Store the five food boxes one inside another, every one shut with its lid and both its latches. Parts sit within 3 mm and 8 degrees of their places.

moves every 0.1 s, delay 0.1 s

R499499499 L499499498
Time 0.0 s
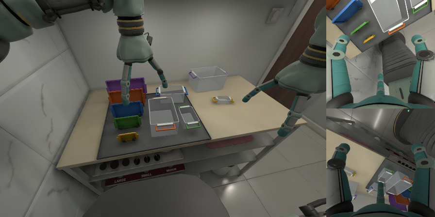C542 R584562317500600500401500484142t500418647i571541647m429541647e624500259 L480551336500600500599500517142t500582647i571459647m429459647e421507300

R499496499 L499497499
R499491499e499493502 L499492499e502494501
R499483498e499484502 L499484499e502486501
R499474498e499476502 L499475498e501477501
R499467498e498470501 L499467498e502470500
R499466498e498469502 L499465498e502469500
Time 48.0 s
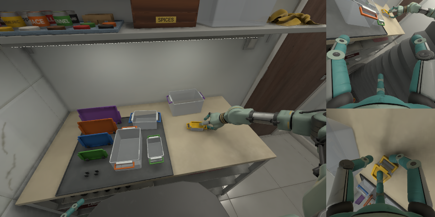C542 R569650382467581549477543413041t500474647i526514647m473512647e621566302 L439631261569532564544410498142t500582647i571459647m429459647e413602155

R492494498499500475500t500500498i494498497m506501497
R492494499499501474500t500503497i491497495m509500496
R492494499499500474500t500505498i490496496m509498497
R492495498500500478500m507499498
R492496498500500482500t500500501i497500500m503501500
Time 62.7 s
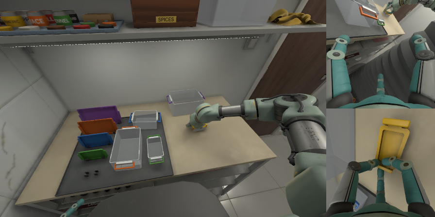C542 R548648379498588547487547413012t500488644i513505643m485509645e602563319 L439631260569532564544410498142t500582647i571459647m429459647e413602155

Rt500501500i497503500m506496498
Rm505497498
Rt500500501i498504500
Rt500499501i499505501m503498499
Ri500502500m502499499
R500499499t500500499i500499500m501500500
R500496499t500499499i501500500m499501500
R500493499t500497500i502502500m498501500
R500486499t500496500i503503500m497502499
R500479500t500490501i508506501m493504500
R500475500t500482501i515510502m486508500
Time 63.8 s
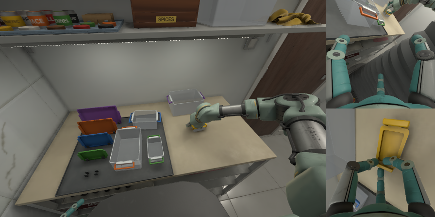C542 R547647378497588547487547412018t500485645i515506644m483510646e603562319 L439631260569532564544410498142t500582647i571459647m429459647e413602154

R501475500t500483501i513510502
R500480499t500488500i509507501
R500487499t500495500
hold
hold
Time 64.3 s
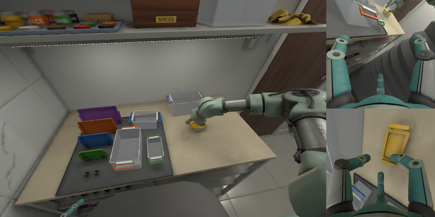C542 R548639379497588547487547413054t500464646i530517646m469518646e604558318 L439631260569532564544410498142t500582647i571459647m429459647e413602155

hold
hold
hold
R500498499
R499497499
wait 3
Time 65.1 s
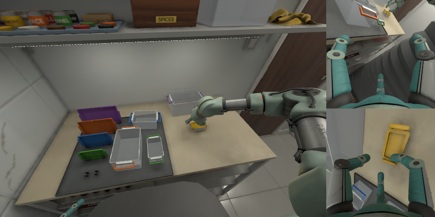C542 R547638379497588547487547412055t500464646i531517646m469518646e604557318 L439631260569532564544410498142t500582647i571459647m429459647e413602154

hold
Rt500515502i492496501m508495501
Rt500518500
Rt500527490
Rt500529485
Rt500525486
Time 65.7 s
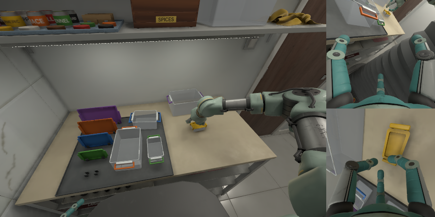C542 R547638379497588547487547412028t500489641i524514647m476514647e604557318 L439631260569532564544410498142t500582647i571459647m429459647e413602154

Rt500520488
Rt500518487
hold
Rt500506493
Rt500502495
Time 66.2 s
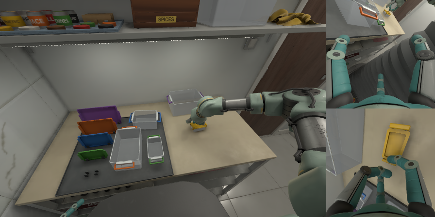C542 R547638379497588547487547412033t500520622i523513647m477513647e604557318 L439631260569532564544410498142t500582647i571459647m429459647e413602154

Rt500500496
Rt500500496
Rt500500496
hold
R501499499498498500500
R503499501496496499500
R506499503492494498500
R509499504488491497500
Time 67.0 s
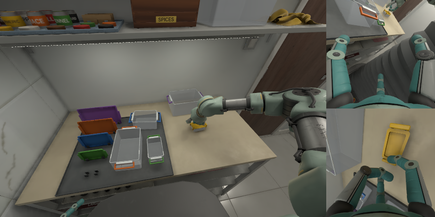C542 R547638379497589546489545412034t500521614i523513647m477513647e604557318 L439631260569532564544410498142t500582647i571459647m429459647e413602154

R510499505485489496500t500500501
R511498506483488496500
R512498507483487496500t500500502
R512499507482487496500
R512499507482486496500t500500502
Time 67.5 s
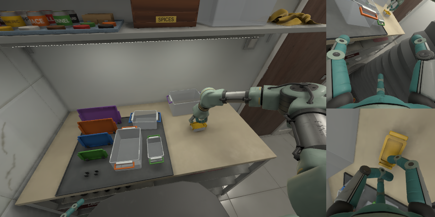C542 R552639381496596528503528404034t500521615i523513647m477513647e601554320 L439631260569532564544410498142t500582647i571459647m429459647e413602154

R511499506483487496500t500500502
R509499505485488496500t500500503
R508499504487490497500
R506499502490493498500
R503498501
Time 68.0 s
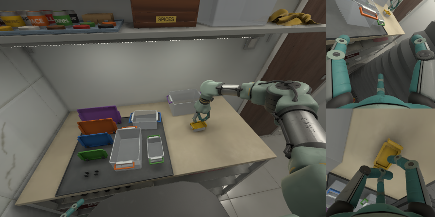C542 R556639383499600505521505402034t500521619i523513647m477513647e593555325 L439631260569532564544410498142t500582647i571459647m429459647e413602154

hold
hold
hold
hold
R501507499e496503502
R501514499e495507502
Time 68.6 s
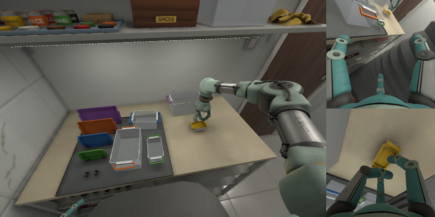C542 R557639383499600500524500403034t500521619i523513647m477513647e591556326 L439631260569532564544410498142t500582647i571459647m429459647e414602154

R501521498501500499500e495512502
R500522498e494514503
R500520498e494514503
R500516499e494510502
R500510499
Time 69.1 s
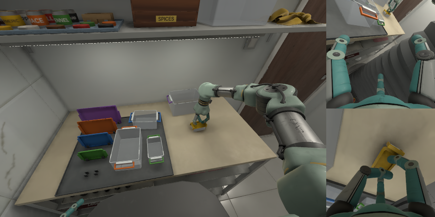C542 R557646383500600500524500403034t500521620i523513647m477513647e589559326 L439631260569532564544410498142t500582647i571459647m429459647e413602154

hold
R501502499500500500500i500500499m499500499
hold
hold
Ri501500500
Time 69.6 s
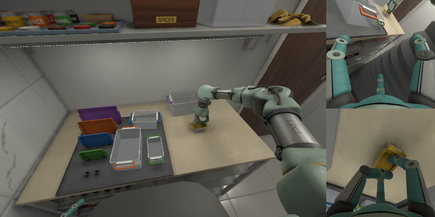C542 R557649383500600500524500403034t500521619i523513646m477513646e589561327 L439631260569532564544410498142t500582647i571459647m429459647e414602155

Ri512506500m487507500
Ri512506499
Ri512506499m487506499
Ri516506500m485507500
Ri521507502m480507501
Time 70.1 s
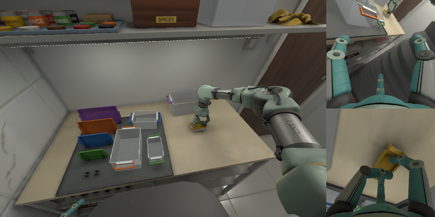C542 R557649383500600500524500403041t500521619i526518644m473518644e588561327 L439631260569532564544410498142t500582647i571459647m429459647e414602154

Ri523505502m477506502
hold
hold
hold
hold
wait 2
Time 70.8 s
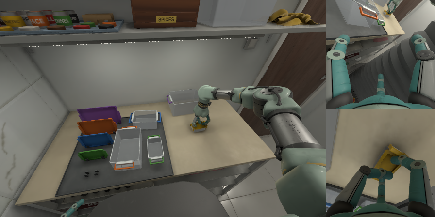C542 R557649383500600500524500403043t500521619i527519643m473520643e589561327 L439631260569532564544410498142t500582647i571459647m429459647e414602154

R500496499
R500492499
R500489499
R500488499
R500490499
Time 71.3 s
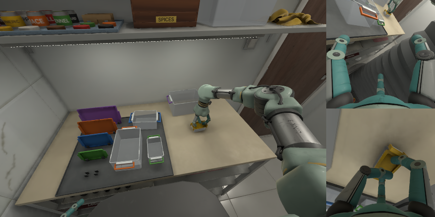C542 R557647383500600500524500403043t500521619i527520643m473520643e589560327 L439631260569532564544410498142t500582647i571459647m429459647e414602154

hold
hold
hold
hold
R500489499
R500478499
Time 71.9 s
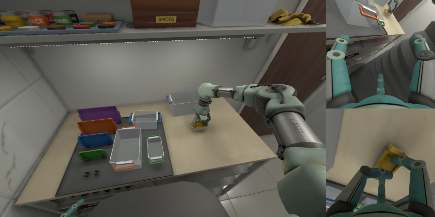C542 R557646383500600500524500403043t500521619i527520643m473520643e590559326 L439631260569532564544410498142t500582647i571459647m429459647e414602154

R500460499
R500447498
R500438498e506466497
R500437498e504464496
R500445499e501469497
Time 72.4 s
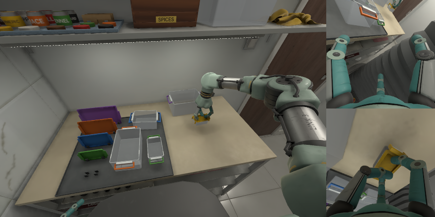C542 R557629383500600501524501403043t500521620i527520643m473520643e592551325 L439631260569532564544410498142t500582647i571459647m429459647e413602154

R500457499e499476498
R500473499
hold
hold
hold
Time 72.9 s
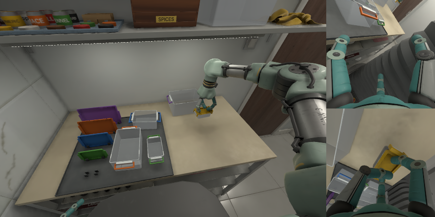C542 R557616383500600500524500403043t500521619i527520643m473520643e593542324 L439631260569532564544410498142t500582647i571459647m429459647e414602154

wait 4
B500500502
hold
B500500503
B499500504
B499500505
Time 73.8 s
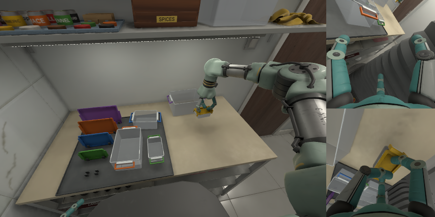C542 R557615383500600500524500403043t500521620i527520643m473520643e593541324 L439631260569532564544410498142t500582647i571459647m429459647e413602154

R500498498 B499500505
B500500506
B499500507
B499500507
B499501507
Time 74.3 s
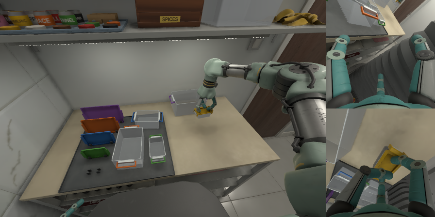C542 R557615383500600500524500403043t500521619i527520643m473520643e593541324 L439631260569532564544410498142t500582647i571459647m429459647e413602154

B500501508
B499500508
B499500509
B499500509
B499500509
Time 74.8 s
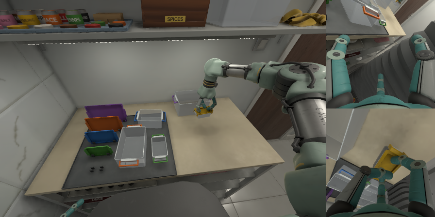C542 R557615383500600500524500403043t500521619i527520643m473520643e593541324 L439631260569532564544410498142t500582647i571459647m429459647e414602154

B499500509
B499500510
B499500510
B499500509
B499501509
